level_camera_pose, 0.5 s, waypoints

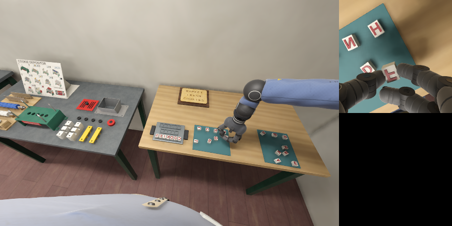R 339 724 408, 0 100 -1, 73 -1 -68, 3, tips 0 -26 177, 15 10 176, -15 -11 160. Base. Camera 801, 0 77 64, 100 1 0
R585681352500600499573499432003t500500500i500500500m500500500 B500500500

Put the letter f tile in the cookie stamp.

R565680358500600499504499400000t500503499i500496498
